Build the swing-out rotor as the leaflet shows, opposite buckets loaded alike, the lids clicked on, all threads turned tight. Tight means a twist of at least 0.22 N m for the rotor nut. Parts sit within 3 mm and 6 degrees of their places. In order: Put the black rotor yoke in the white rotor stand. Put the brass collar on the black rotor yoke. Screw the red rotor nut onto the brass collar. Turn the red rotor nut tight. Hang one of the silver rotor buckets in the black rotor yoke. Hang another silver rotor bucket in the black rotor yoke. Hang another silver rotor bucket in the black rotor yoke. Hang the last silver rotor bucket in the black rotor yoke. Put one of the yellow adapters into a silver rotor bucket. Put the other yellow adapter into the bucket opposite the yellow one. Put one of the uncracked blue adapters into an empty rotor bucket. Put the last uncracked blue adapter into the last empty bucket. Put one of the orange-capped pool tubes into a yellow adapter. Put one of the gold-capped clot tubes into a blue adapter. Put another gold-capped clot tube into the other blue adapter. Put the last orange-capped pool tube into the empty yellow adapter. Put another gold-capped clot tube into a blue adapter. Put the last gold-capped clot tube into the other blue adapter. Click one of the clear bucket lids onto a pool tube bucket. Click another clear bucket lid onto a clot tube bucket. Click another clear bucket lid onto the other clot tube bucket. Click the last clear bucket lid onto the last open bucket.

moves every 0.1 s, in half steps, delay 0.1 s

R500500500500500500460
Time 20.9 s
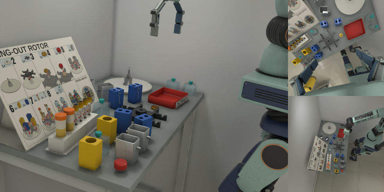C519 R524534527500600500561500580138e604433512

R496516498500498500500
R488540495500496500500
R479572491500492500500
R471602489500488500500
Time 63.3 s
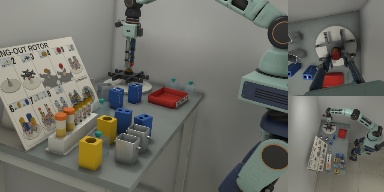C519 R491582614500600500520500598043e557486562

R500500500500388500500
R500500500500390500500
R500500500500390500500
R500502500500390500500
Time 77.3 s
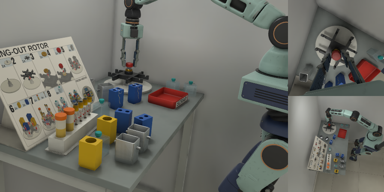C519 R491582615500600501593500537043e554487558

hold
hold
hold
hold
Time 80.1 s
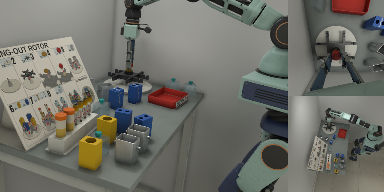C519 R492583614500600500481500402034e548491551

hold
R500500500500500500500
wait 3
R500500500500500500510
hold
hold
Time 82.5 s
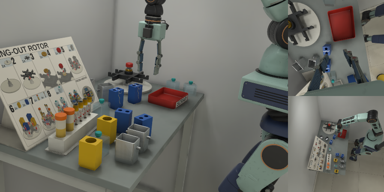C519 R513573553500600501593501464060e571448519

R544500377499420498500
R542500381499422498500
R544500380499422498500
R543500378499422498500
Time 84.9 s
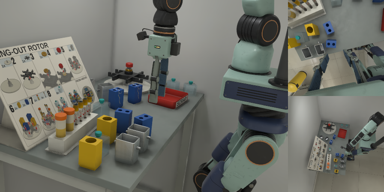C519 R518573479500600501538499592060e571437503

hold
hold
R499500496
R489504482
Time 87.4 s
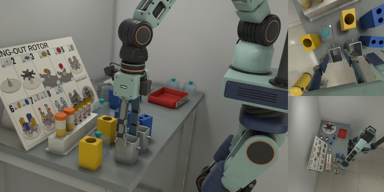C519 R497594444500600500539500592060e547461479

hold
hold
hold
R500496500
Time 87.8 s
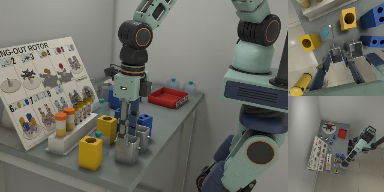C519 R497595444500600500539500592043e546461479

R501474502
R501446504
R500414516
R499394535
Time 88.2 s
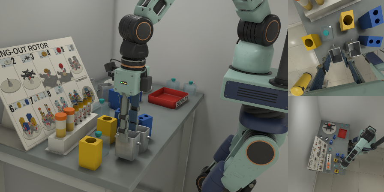C519 R497589445500600500539500592043e549458481

R500398566
R501420593
R500448612
R502472620
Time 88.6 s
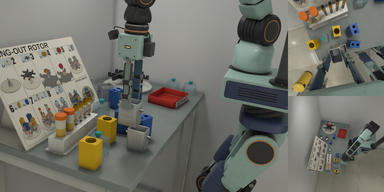C519 R497569458499600500539500592043e558446493

R501484624500500500500
R501488624
R502490626
R501492624
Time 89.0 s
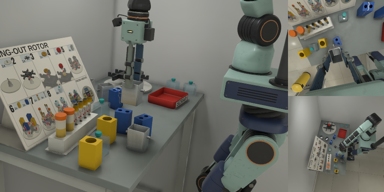C519 R498565485500600499539501592043e564440505

R501492622
R502490626
R502490626
R501490624
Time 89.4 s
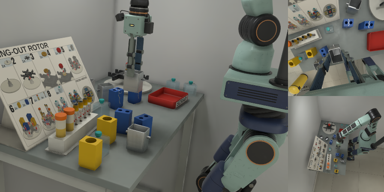C519 R498563513500600499539501592043e566438515

R501490622
R501490622
R501492624
R502492626
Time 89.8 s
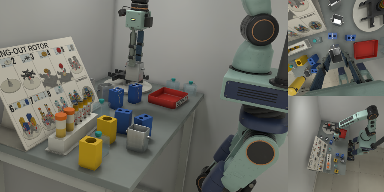C519 R498561541500600499539500592043e566438523

R501492624502502499500
R502490626
R501490624
R501490624
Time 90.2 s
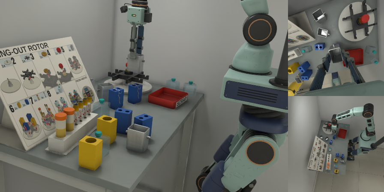C519 R498560568501600500540500592043e561441532

R501490622
R502490626
R502492626
R501494624
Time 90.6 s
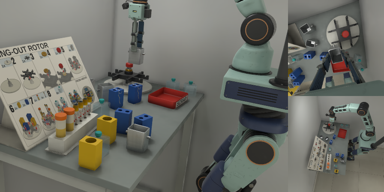C519 R499558596501600499540500592043e556448545

R501504622
R500522614
R500552589
R500576560e475558544
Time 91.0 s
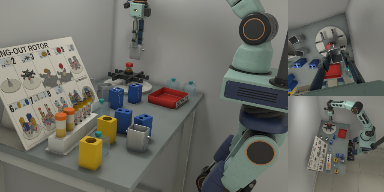C519 R499560623501600499540500592043e551459560

R499568527e480540524
R498544509e488520510
R499518498
hold
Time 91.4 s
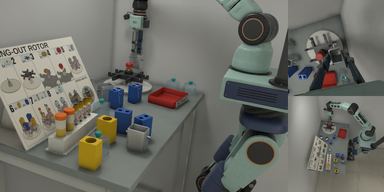C519 R499574632500600500540500592043e547469567

hold
hold
R499504498
R498510499
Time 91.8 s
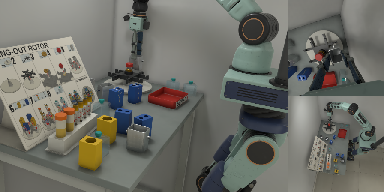C519 R499575631500600500540500592043e547469567

R498516499
R500522500
R502532499
R500542500
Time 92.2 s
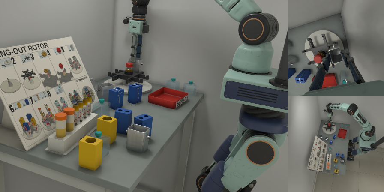C519 R499580631500600500540500592043e546471568

R500544500
R500538500
R501526498
R499516498
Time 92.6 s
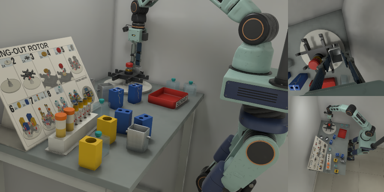C519 R499590631500600500540500592043e544475570

hold
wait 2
R502498499
R502500499498500501510
hold
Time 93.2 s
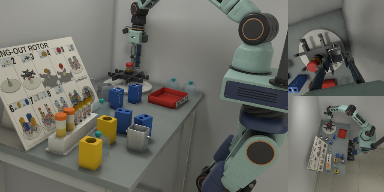C519 R498591631500600500540500592043e543476570

hold
hold
R500498500
R500484500
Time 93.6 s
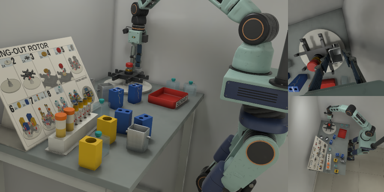C519 R499591631500600499540500592053e543476571

R498464499500500500521
R485436483500498500500
R467416463500496500500
R445434436500494500500
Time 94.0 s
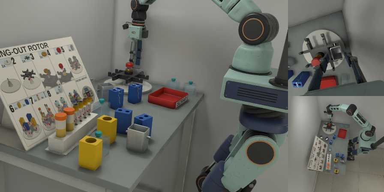C519 R497583630500600499540500592063e545472568

R427464414500490500500
R416492405499488498500
R415506403499490498500
R415518403500490500500
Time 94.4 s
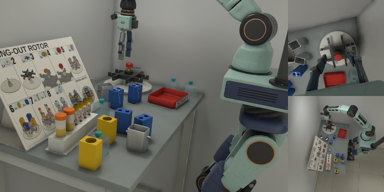C519 R482573613500600500533500594074e541468558

R415522403501488502500
R418524406500488500500
R419524408498490501500
R421530410498490501500
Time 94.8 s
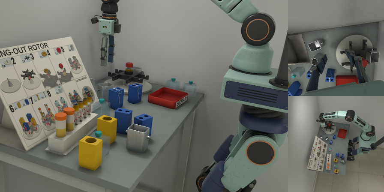C519 R464578592501600501525499597074e532473549

R431534422501490502500
R454536444
R476532473501498502500
R492520492
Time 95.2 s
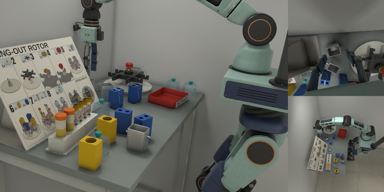C519 R449585575501600500519499598074e524482542

R498506501498498501500
hold
hold
hold
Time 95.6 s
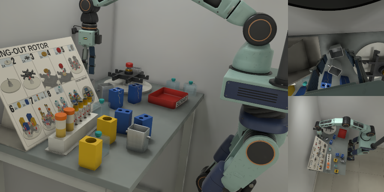C519 R448588574500600500518500598074e523484542

hold
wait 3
R502518499
R504534499502502501500
R502534499
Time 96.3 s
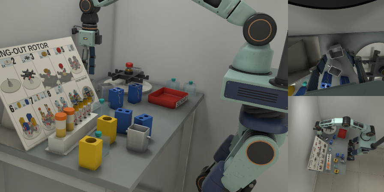C519 R448589574500600500518500598074e523485542

R498522501500500500473
R501512502
hold
hold
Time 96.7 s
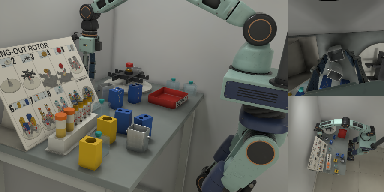C519 R449595574500600500519500598067e522487542

R500500500
hold
R501496502
R505476509
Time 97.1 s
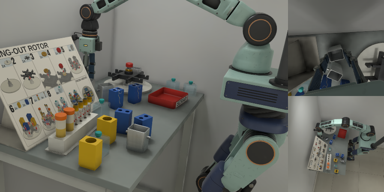C519 R449595574500600500519500598057e522487542

R510452522501502502500
R528436555501508502500
R546432585500512500500e528462527
R555434601500514500500
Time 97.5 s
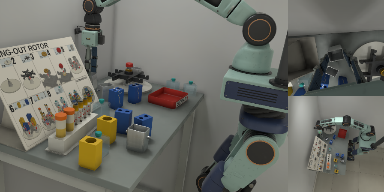C519 R452586580500600501521499598057e525481545

R555438603500514500500
R556444605499514498500
R556452605499516498500
R554474599500514500500
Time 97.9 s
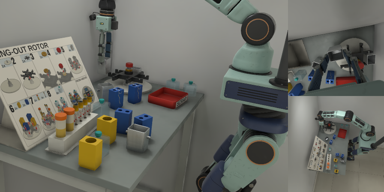C519 R464573603500600500532500595057e532476554

R547494589502512499500
R531518558502508499500
R513530525
R504522505
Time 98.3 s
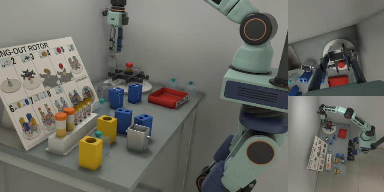C519 R474572621500600500540500591057e536479563

hold
hold
hold
hold
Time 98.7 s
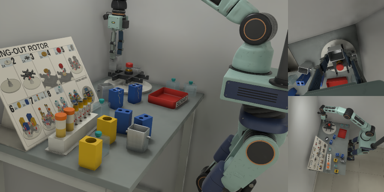C519 R474575622500600500540500591057e535480564

R499502498
R499510498
R499518498
R500522500
R502534499
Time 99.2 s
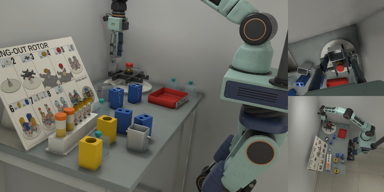C519 R474577622500600500540500591057e535481564

R502542499
R500544500
R500538500
R500526500
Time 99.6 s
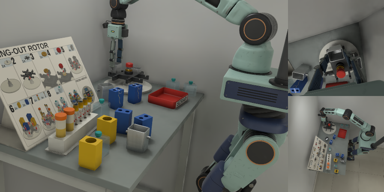C519 R474586622500600500540500592057e534485565

R502514499
R502506499
R500500500
hold
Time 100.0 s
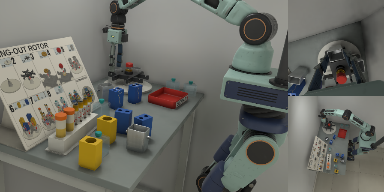C519 R474591622500600500540500591057e533487566

hold
R500500500500502500510
hold
hold
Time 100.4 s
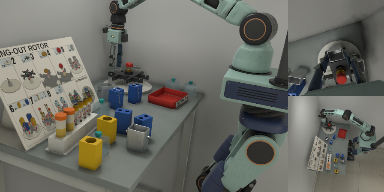C519 R474591622500600500541500591057e533487566

hold
R501498498
R501482498
R499466496500500500507
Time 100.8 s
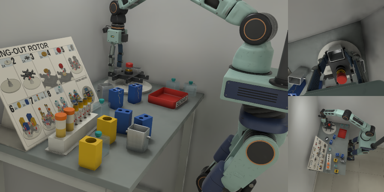C519 R474591622500600500541500591067e533487566

R497460474500506500500
R495464443500514500500
R491476409500522500500
R490486389500528500500
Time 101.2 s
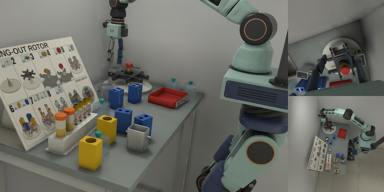C519 R474583615500600500546500589074e534479561

R490492382499532498500
R490492380499532498500
R488494381500530500500
R488500383498530501500
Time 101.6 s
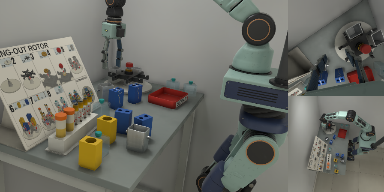C519 R471581590500600501565500576074e534468545

R491514391498528499500
R491526409499524498500e488500443
R494532440499516498500e485508461
R497530474e488512487
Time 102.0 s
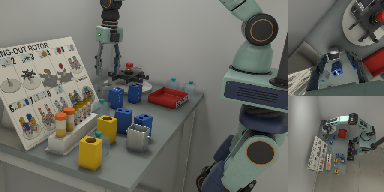C519 R469583566500600501580500561074e533464530

R500522492498502501500e494508500
hold
hold
hold
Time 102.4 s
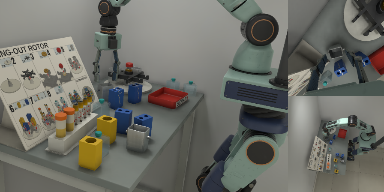C519 R469588563500600500582500558074e531466528

R501516502500498500500
R500532500
R498534501
R498524501500500500473
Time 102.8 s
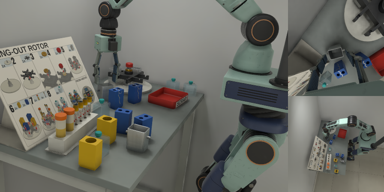C519 R469591563500600500581500559074e530467529

R500510500
hold
hold
hold
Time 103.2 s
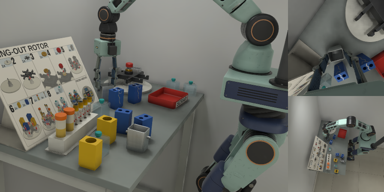C519 R469594563500600500581500559057e528469529

hold
R501496502
R503478503500498500500
R507452509500496500500
